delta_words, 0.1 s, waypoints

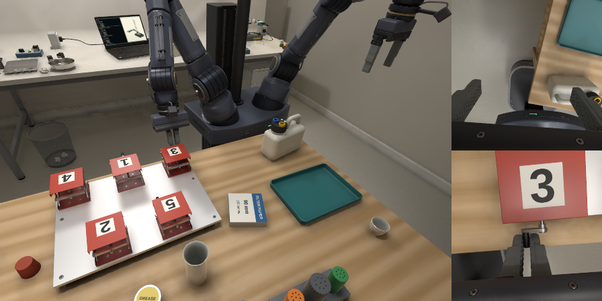R -143 501 635, 13 96 -25, -89 0 -46, 8. L 464 207 704, 0 100 0, -83 0 -56, 110. Base. Camera 556, 4 62 78, 100 -6 0

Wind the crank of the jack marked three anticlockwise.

R left 15 down 9 near 7 cw 1 close 1 L right 0 B501499500
